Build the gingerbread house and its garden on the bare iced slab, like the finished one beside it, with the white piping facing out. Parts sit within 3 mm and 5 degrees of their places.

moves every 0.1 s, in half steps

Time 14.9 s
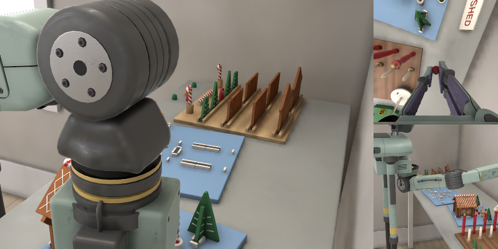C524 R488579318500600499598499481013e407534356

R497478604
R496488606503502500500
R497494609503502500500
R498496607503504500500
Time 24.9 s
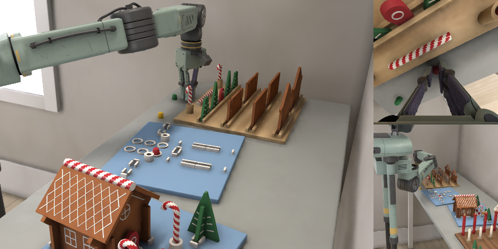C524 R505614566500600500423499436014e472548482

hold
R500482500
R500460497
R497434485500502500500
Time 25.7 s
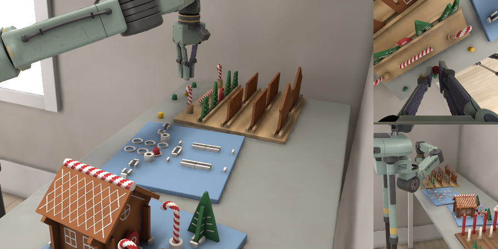C524 R502591552501600500419501441013e474535469

R482464400500508503500
R481480394499508502500
R481492391499510502500e511500387
R481496391499510502500e507512389
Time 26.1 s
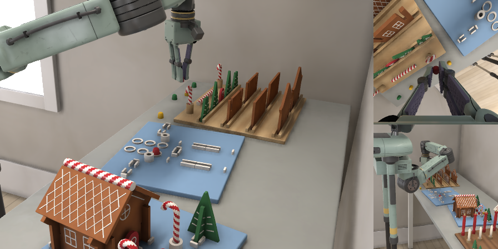C524 R498587529501600501415501447013e477529444

R483500391499510502500
R481498394499510502500
R479500390498510503500
R482506392499510502500
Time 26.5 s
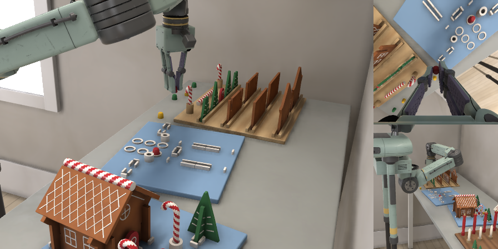C524 R494587505501600500411501454013e473527420

R482514392499510502500
R481526397500508503500e466516403
R482542405500508503500e467528411
R488562425499508502500
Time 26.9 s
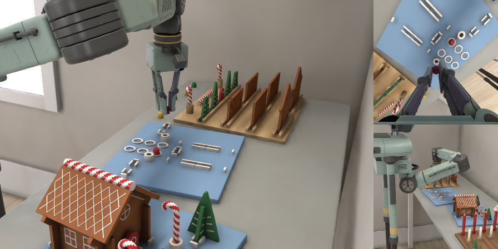C524 R490594483501600501408501460013e465530398

R490572447499506502500
R495562471
R499544489
R498528499
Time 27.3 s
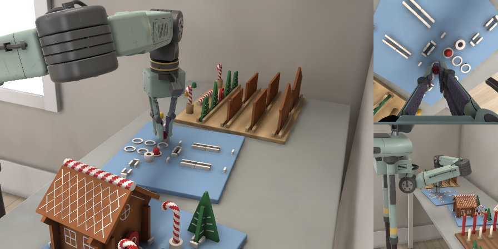C524 R489606478500600500408500461013e463535391

R500516500
R500508500
hold
R500502500
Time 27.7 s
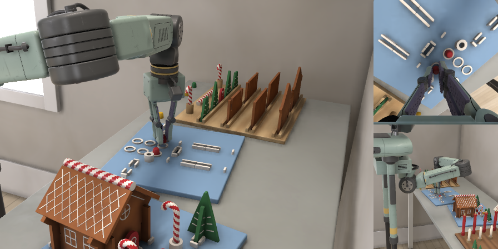C524 R489608478500600500408500461013e464536392

hold
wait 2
R500502500
R500506500
R499510502498500499500
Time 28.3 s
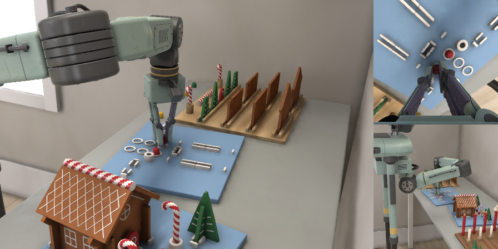C524 R489609478500600500408500461013e464537392

R500510500
R500506500
R500504500
R500504500
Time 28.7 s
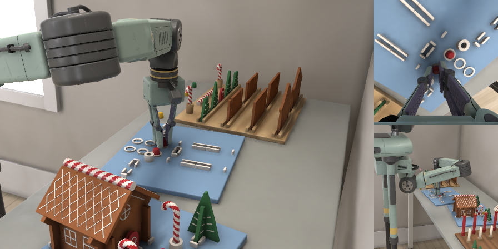C524 R489611478500600500408500461013e464537392

R500504500
hold
hold
hold
R500500500500500500510
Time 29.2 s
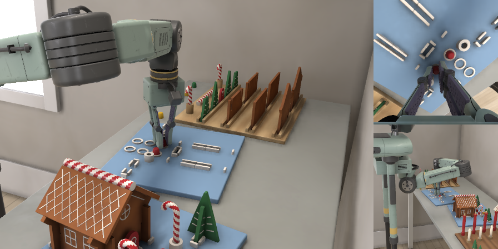C524 R489611478500600500408500461013e464537392

hold
hold
hold
hold
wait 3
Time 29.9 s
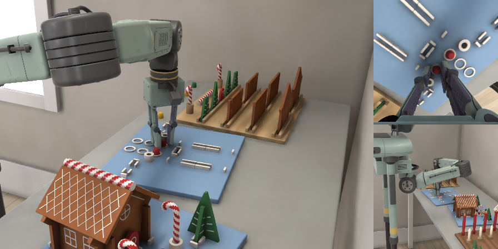C524 R489611478500600500408500461024e464537392

R500486500
R500470503500500500505
R499456514500498500500
R497452530500496500500
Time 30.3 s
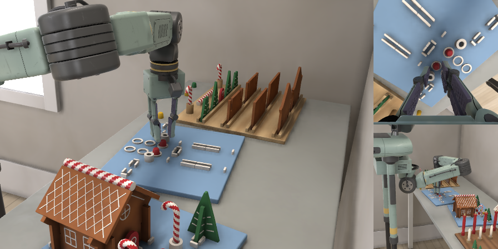C524 R489605479500600500408500461029e464534393

R494460556500490500500
R492476582500486500500
R492490595500484500500e542504583
R492498598500484500500
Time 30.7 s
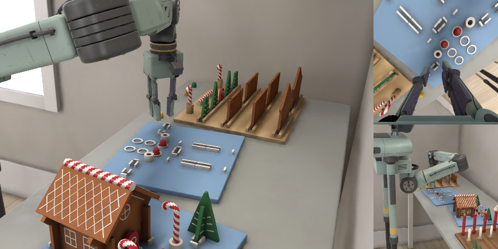C524 R487599496500600500412500452029e471532407

R490502601502482501500
R490504601502482501500
R491508599500484500500
R492514592501486498500
